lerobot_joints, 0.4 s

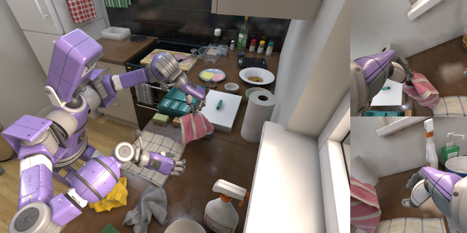R joints 118 53 -85 124 -140 58 -53, 568 -56 112, 32 71 -63, 91 -41 0, 36, tips 15 21 124, 21 72 125, 4 72 125, -13 73 122. L joints 131 26 -63 85 61 -106 59, 601 100 236, 0 0 -100, -99 -17 0, 0, tips 11 -44 124, 22 -49 125, 1 -53 127, -12 -47 122. Torso joints 370. Base. Camera 723 -506 754, -24 71 -66, 96 29 -5
{"right_j1.pos": 118.5, "right_j2.pos": 52.8, "right_j3.pos": -84.9, "right_j4.pos": 124.4, "right_j5.pos": -140.1, "right_j6.pos": 58.3, "right_j7.pos": -52.6, "right_grip.pos": 37, "right_thumb_x.pos": 15.0, "right_thumb_y.pos": 21.2, "right_thumb_z.pos": 124.1, "right_index_x.pos": 20.8, "right_index_y.pos": 72.2, "right_index_z.pos": 125.2, "right_middle_x.pos": 4.0, "right_middle_y.pos": 72.2, "right_middle_z.pos": 125.1, "right_ring_x.pos": -12.5, "right_ring_y.pos": 73.1, "right_ring_z.pos": 121.8, "left_j1.pos": 131.0, "left_j2.pos": 25.5, "left_j3.pos": -63.4, "left_j4.pos": 85.2, "left_j5.pos": 60.9, "left_j6.pos": -105.9, "left_j7.pos": 58.6, "left_grip.pos": 0, "left_thumb_x.pos": 10.9, "left_thumb_y.pos": -44.2, "left_thumb_z.pos": 124.2, "left_index_x.pos": 21.6, "left_index_y.pos": -48.7, "left_index_z.pos": 125.2, "left_middle_x.pos": 0.7, "left_middle_y.pos": -52.7, "left_middle_z.pos": 127.0, "left_ring_x.pos": -12.5, "left_ring_y.pos": -46.6, "left_ring_z.pos": 121.5, "t1.pos": 369.6, "forward.pos": 0.0, "left.pos": 0.0, "turn_left.pos": 0.0}

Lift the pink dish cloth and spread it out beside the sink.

{"right_j1.pos": 114.4, "right_j2.pos": 56.7, "right_j3.pos": -84.0, "right_j4.pos": 124.5, "right_j5.pos": -142.4, "right_j6.pos": 46.5, "right_j7.pos": -53.5, "right_grip.pos": 37, "right_thumb_x.pos": 15.1, "right_thumb_y.pos": 21.1, "right_thumb_z.pos": 124.1, "right_index_x.pos": 20.7, "right_index_y.pos": 72.2, "right_index_z.pos": 125.1, "right_middle_x.pos": 3.9, "right_middle_y.pos": 72.0, "right_middle_z.pos": 124.8, "right_ring_x.pos": -12.6, "right_ring_y.pos": 73.8, "right_ring_z.pos": 121.7, "left_j1.pos": 133.5, "left_j2.pos": 25.2, "left_j3.pos": -64.6, "left_j4.pos": 85.0, "left_j5.pos": 60.2, "left_j6.pos": -105.0, "left_j7.pos": 59.2, "left_grip.pos": 0, "left_thumb_x.pos": 19.8, "left_thumb_y.pos": -82.6, "left_thumb_z.pos": 102.1, "left_index_x.pos": 17.9, "left_index_y.pos": -24.9, "left_index_z.pos": 112.2, "left_middle_x.pos": 5.5, "left_middle_y.pos": -37.7, "left_middle_z.pos": 118.9, "left_ring_x.pos": -12.5, "left_ring_y.pos": -47.4, "left_ring_z.pos": 121.5, "t1.pos": 370.1, "forward.pos": 0.0, "left.pos": 0.0, "turn_left.pos": 0.0}
